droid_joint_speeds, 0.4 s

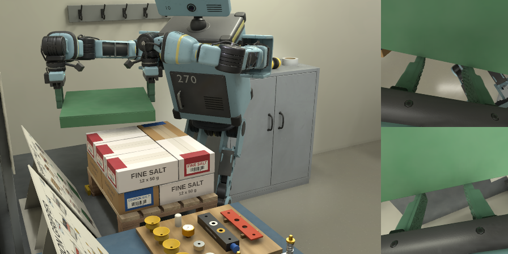R joints 120 37 -86 61 91 -99 -101, 628 -331 1049, 1 1 -100, 81 58 2, 55. L joints 119 3 -81 91 96 -99 34, 427 -61 1051, 1 0 -100, -81 -58 -1, 56. Torso joints 435. Base. Camera 1831 717 1453, -87 -38 -31, -40 92 -1

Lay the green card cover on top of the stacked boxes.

[0.00, 0.00, 0.00, -0.01, 0.00, 0.00, -0.01, 0.50, 0.00, -0.01, 0.00, -0.01, 0.00, 0.00, 0.00, 0.50, 0.000, 0.018, 0.011, 0.024]
